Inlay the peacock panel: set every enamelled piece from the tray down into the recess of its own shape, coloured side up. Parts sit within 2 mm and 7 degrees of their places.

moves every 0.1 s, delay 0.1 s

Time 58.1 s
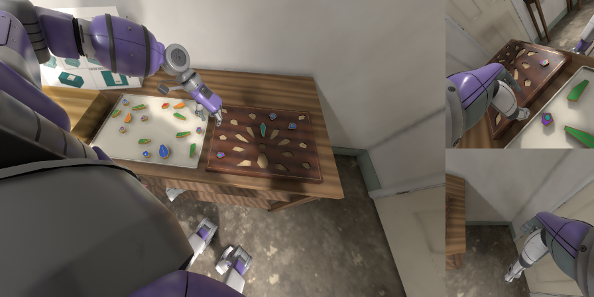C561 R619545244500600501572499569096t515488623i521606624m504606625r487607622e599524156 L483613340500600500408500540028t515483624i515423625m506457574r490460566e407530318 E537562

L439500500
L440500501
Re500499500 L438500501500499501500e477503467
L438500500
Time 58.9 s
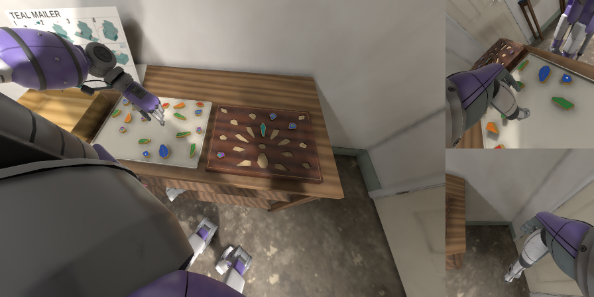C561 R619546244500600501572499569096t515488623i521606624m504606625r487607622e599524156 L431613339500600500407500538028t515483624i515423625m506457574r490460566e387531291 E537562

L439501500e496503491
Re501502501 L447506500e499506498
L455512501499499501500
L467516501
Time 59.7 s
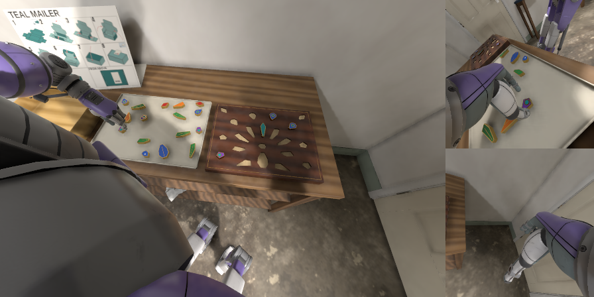C561 R619545244500600501572499569096t515488623i521606624m504606625r487607622e599524156 L395619338500600499407500536028t515483624i515423625m506457574r490460566e387533291 E537562

hold
hold
L500501499t500495500i500505500
L500504499
L500506499t500495500i500505500
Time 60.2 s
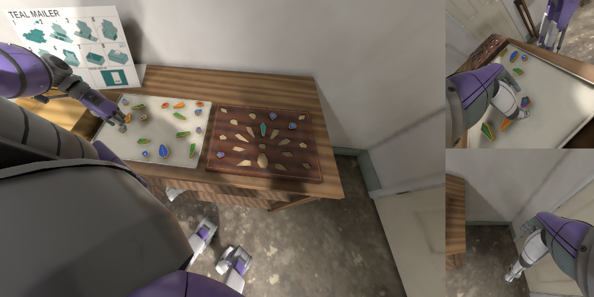C561 R619545244500600501572499569096t515488623i521606624m504606625r487607622e599524156 L394620338500600500407500536027t515482624i515424625m506457574r490460566e387533292 E537562

L500506500t500496500i500505500
L500505501501500500500t500496500i500505500
L500505501t500496500i500505500
L500505500t500496500i500505500
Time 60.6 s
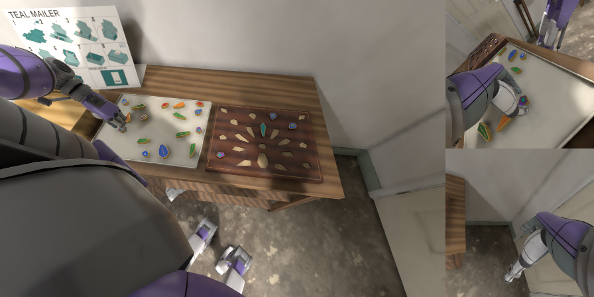C561 R619545244500600500572499569096t515488623i521606624m504606625r487607622e599524156 L394623338500600500407500536018t515477624i515431625m506457574r490460566e387533293 E537562

L500505500t500496500i500505500
L500504500t500495500i500505500
Lt500495500i501506500
Lt499500500i500502500
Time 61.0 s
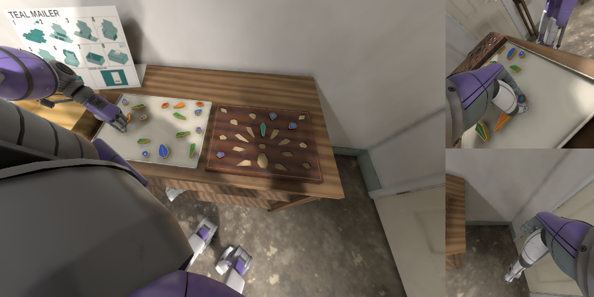C561 R619545244500600501572499569096t515488623i521606624m504606625r487607622e599524156 L394625338500600500407499536011t515472625i515436626m506457574r490460566e388534294 E537562

Lt500495498i501507498m500500499
Lt501488497i502512496m500500497r500500497
Lt502483495i502516494
Lm500500497r500500497
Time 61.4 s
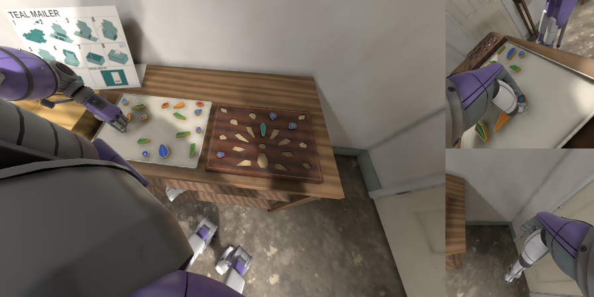C561 R619545244500600501572499569096t515488623i521606624m504606625r487607622e599524156 L394625338499600500407499536009t515471624i516438625m506456573r490460565e388534294 E537562

Lt502482495i502516495m500500497r500500497
Lm500500497
L501498500t502482494i503517494m500500497r500500497
L501491500t502482494m500500497r500499497
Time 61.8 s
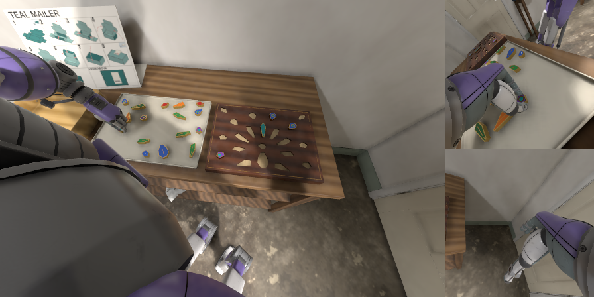C561 R619545244500600501572499569096t515488623i521606624m504606625r487607622e599524156 L394625338499600500407499536008t515470624i515438626m506456569r490460561e388534294 E537562

L502483499m500500497
L509477497500499499500m500500497r500499498
L519477495500497499500
L531481493500495500500m500499498r500499498
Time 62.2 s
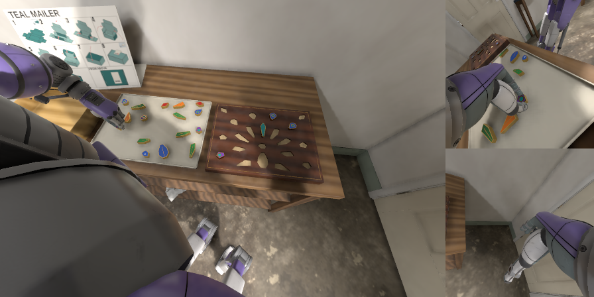C561 R619545244500600500572499569096t515488623i521606624m504606625r487607622e599524156 L396618337500600500407500536008t515470624i516438626m506456565r490459558e386532289 E537562

L543485491500493500500
L552491488500492500500
L556495487499491500500e496498488
L559498486499491499500
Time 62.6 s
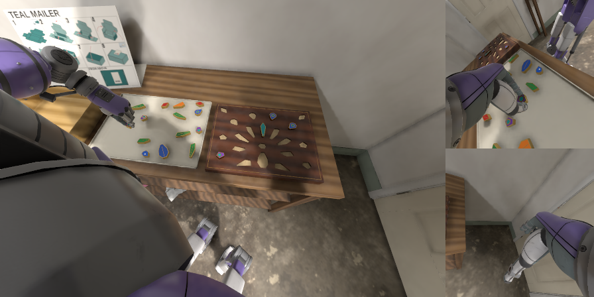C561 R619545244500600500572499569096t515488623i521606624m504606625r487607622e599524156 L413612334499600501404499527008t515470624i516438626m506455563r490458556e382529281 E537562

L559499486500491499500
L559500486500491499500
L560500486500490499500
L560500486500490499500
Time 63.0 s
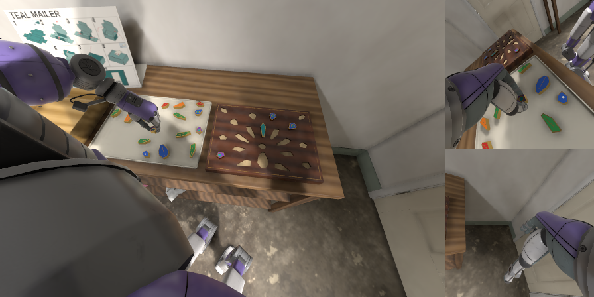C561 R619545244500600500572499569096t515488623i521606624m504606625r487607622e599524156 L438612329499600500401499514008t515470624i516438626m506455563r490458556e382528281 E537562

L558500487500491499500e509499524
L559501487500491499500e514502531
L559500487500491500500e517503536
L558500485500491499500
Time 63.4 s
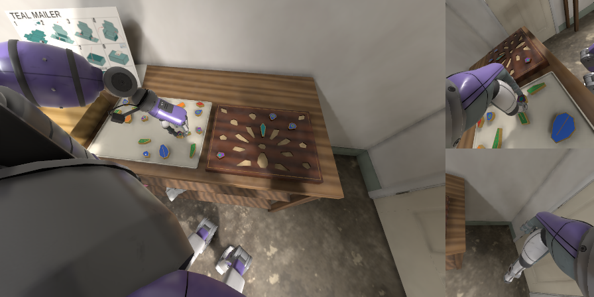C561 R619546244500600501572499569096t515488623i521606624m504606625r487607622e599524156 L463612324499600500400499500008t515470624i516438626m506455563r490458556e386527291 E537562

L558499486500491499500
L556500487500491499500
L556500488500491500500
L556500488500490500500
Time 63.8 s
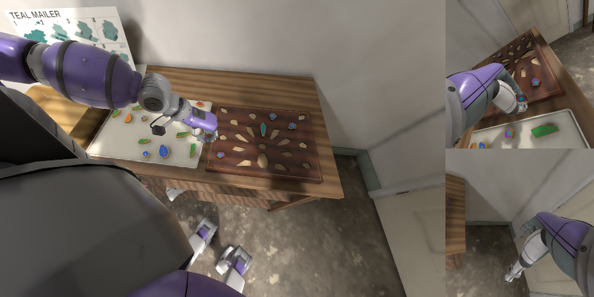C561 R619545244500600500572499569096t515488623i521606624m504606625r487607622e599524156 L488612318499600500401499488008t515470624i516438626m506455563r490458556e398531309 E537562

L557500488500490499500
L559499487500490499500e563519536
L557499488501490500500e566517530
L558499487501490500500e569518523
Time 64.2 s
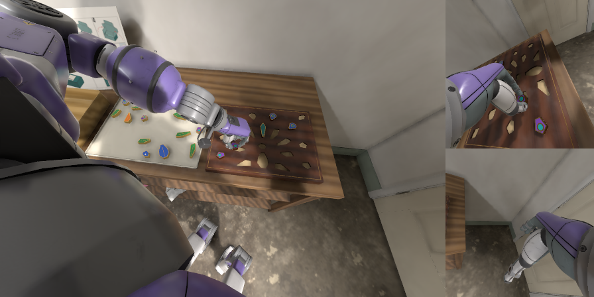C561 R619546244500600500572499569096t515488623i521606624m504606625r487607622e599524156 L512612313499600499403499475008t515470624i516438626m506455563r490458556e421538327 E537562

L558500486500491499500e569519514
L558500487500491499500e568517507
L559500486500491500500e569515501
L558500486500491500500e565513494
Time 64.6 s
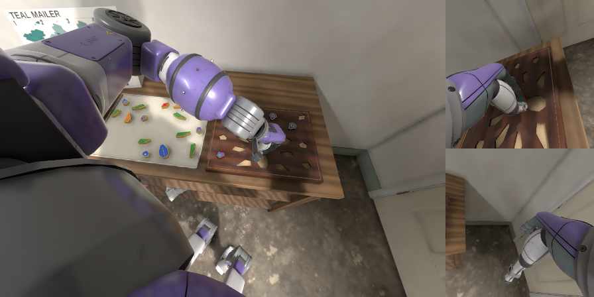C561 R619545244500600500572499569096t515488623i521606624m504606625r487607622e599524156 L534612308500600500407500463008t515470624i516438626m506455563r490458556e451545334 E537562

L558500486500491499500e563512489
L552503488500492499500e555511485
L545506489501493500500e546510483
L533508492501495499500e533509485
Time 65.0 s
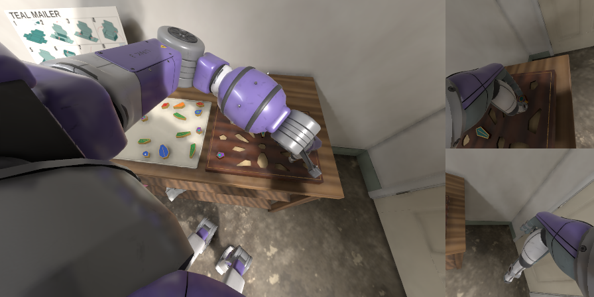C561 R619546244500600500572500569096t515488623i521606624m504606625r487607622e599524156 L559613303500600499413499451008t515470624i516438626m506455563r490458556e477550331 E537562

L524510494500497499500
L512508498500498500500
L506504499
L501503500
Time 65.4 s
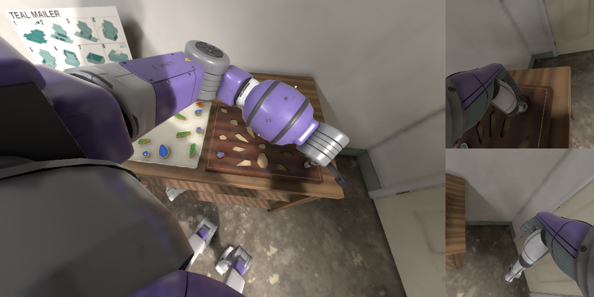C561 R619545244500600500572499569096t515488623i521606624m504606625r487607622e599524156 L572616300499600500417499445008t515470624i516438626m506455563r490458556e488554326 E537562

L500503500
hold
hold
hold
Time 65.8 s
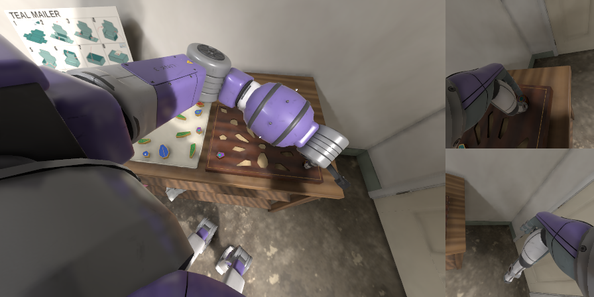C561 R619545244500600501572499569096t515488623i521606624m504606625r487607622e599524156 L573618300500600500417499445008t515470624i516438626m506455563r490458556e489554325 E537562

hold
L500501501500498499500
L500502501
L500503500500498500500
L500503500
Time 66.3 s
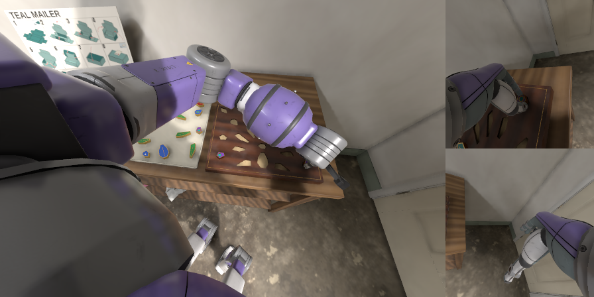C561 R619545244500600501572499569096t515488623i521606624m504606625r487607622e599524156 L573618300500600500418500443008t515470624i516438626m506455563r490458556e488555325 E537562

L500503500
Lt503482495m500500499r500499500
L500501500
hold
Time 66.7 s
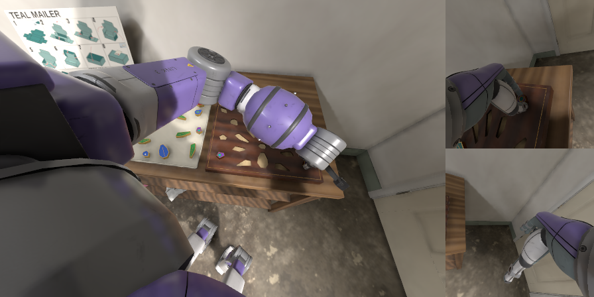C561 R619545244500600501572499569096t515488623i521606624m504606625r487607622e599524156 L573619300500600500418500442008t516470624i516438626m506455563r490457556e489556324 E537562

hold
hold
L500501500t501490497i501510497
Lt500499500i500501500
Lt500501500i500499500
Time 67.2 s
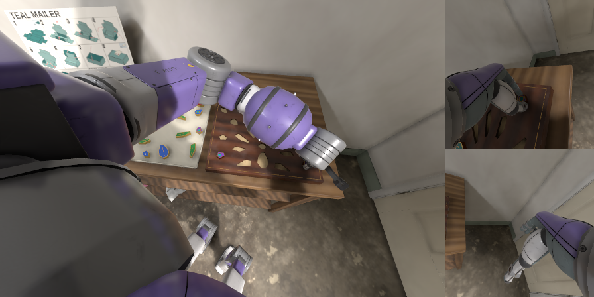C561 R619545244500600501572499569096t515488623i521606624m504606625r487607622e599524156 L573619300500600500418500442008t516470625i516438626m506455563r490457556e489556324 E537562

L500498500t500501500i500498500
L499493500t500501500i500498500
L498488501t500502500i500498500
L492487503500501500500t500507500i500492500m500500502r500501503
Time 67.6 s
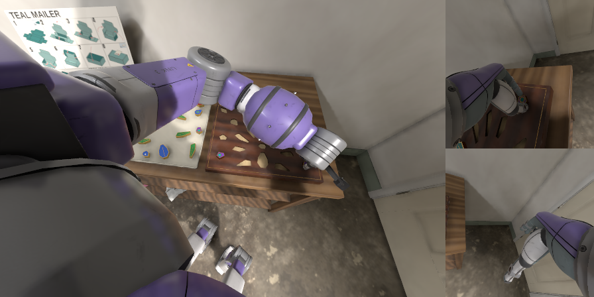C561 R619545244500600501572499569096t515488623i521606624m504606625r487607622e599524156 L573618300500600500418500442011t516472625i515436626m506455563r490457556e488555325 E537562

L482489505500503500500t500512500i500488500m500501507r500503506e484490511
L468493509500504500500i500489500m500500507r500503507e470489515
L457495512500506500500m500500506r500501506e457490517
L447497514500507500500m500501505r500500504e445490517
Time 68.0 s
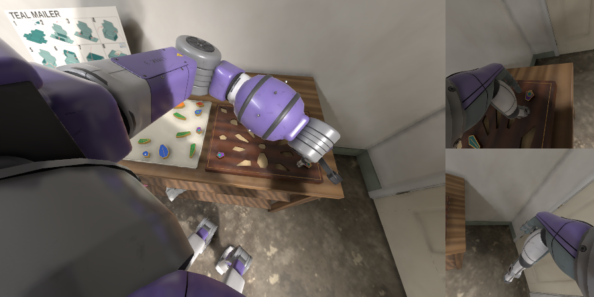C561 R619545244500600501572499569096t515488623i521606624m504606625r487607622e599524156 L567614302500600500417500444024t516481625i515426626m506456567r490459560e481552329 E537562

L442498514500508500500m500501504e438490513
L440499513500508501500e433488508
L440500512500507501500r500500501e433486501
L438501511499507501500e429484495
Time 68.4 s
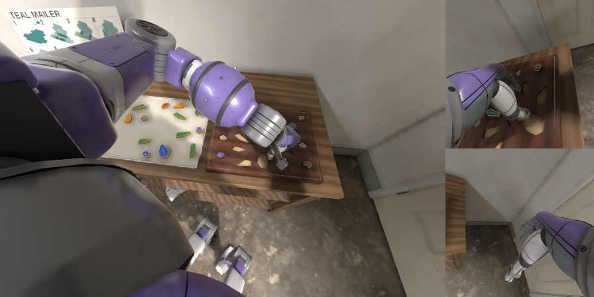C561 R619546244500600501572499569096t515488623i521606624m504606625r487607622e599524156 L542613308501600501411501455030t516484625i515422626m506457574r490460565e456547334 E537562

L438501510499508500500e429482487
L440501509500508500500
L439500509500508501500
L438500508500507501500
